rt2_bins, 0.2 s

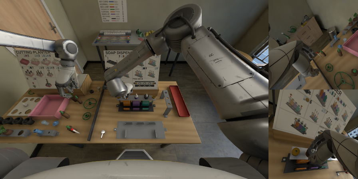R 519 60 155, 2 3 -100, 91 -42 0, 28, tips 15 28 134, 25 72 135, 7 71 135, -11 47 60. L 466 369 273, 0 -1 -100, 97 -22 0, 50, tips 13 -17 134, 25 -84 136, 6 -84 135, -11 -43 71. Base. Head 0 50. Camera 133 3 685, 64 0 -77, 0 -100 0

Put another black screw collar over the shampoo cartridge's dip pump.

0 127 128 126 128 128 89 223 128 127 128 128 128 128 128 128 128 128 128 128 128 128 128 128 128 128 131 128 128 128 128 128 128 128 128 128 128 128 128 128 128 128 128 128
